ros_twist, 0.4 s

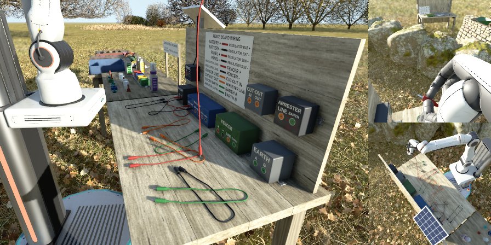R 645 -214 573, 53 -14 -84, -25 -97 0, 0, tips 26 52 155, 26 77 157, 9 64 89, -15 61 79, -31 60 72. Base. Camera 497 -906 495, 7 91 -42, 100 -7 0

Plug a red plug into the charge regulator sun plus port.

twist: {linear: {x: 0.000, y: 0.000, z: 0.000}, angular: {x: 0.00, y: 0.00, z: 0.00}}
gripper: {position: 0.000}
thumb: {thumb_x: 0.000, thumb_y: 0.000, thumb_z: 0.000}
index: {index_x: 0.000, index_y: 0.000, index_z: 0.000}
middle: {middle_x: 0.000, middle_y: 0.000, middle_z: 0.000}
ring: {ring_x: 0.000, ring_y: 0.000, ring_z: 0.000}
little: {little_x: 0.000, little_y: 0.000, little_z: 0.000}
cmd_vel: {linear: {x: 0.000, y: 0.000}, angular: {z: 0.000}}
